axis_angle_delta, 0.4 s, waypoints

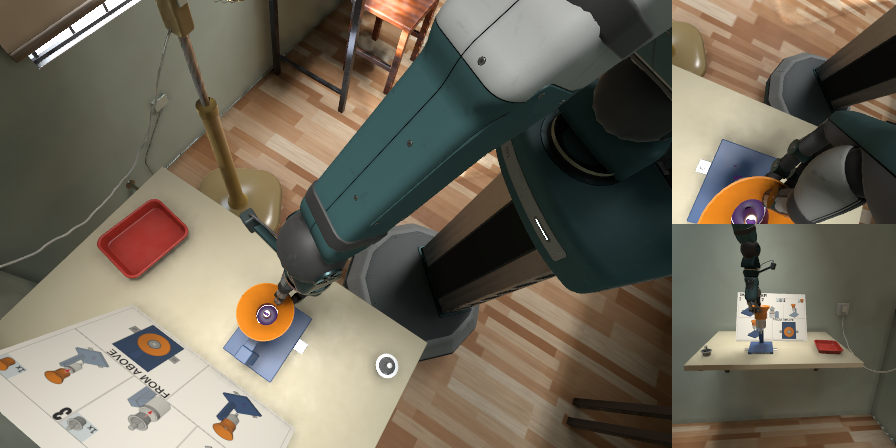R 529 105 211, 55 25 -80, -73 -33 -60, 0, tips 16 40 124, 24 53 125, 4 55 125. Base. Camera 531 220 787, -18 -36 -92, -97 20 11

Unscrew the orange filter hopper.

position: 0.5 -0.6 0.1; rotation: 0.00 0.01 1.00 13.4; thumb: 0.2 2.3 -1.0; index: -0.4 -1.6 -0.8; middle: 0.1 -0.9 -0.5
base: 0.0 0.0 0.0
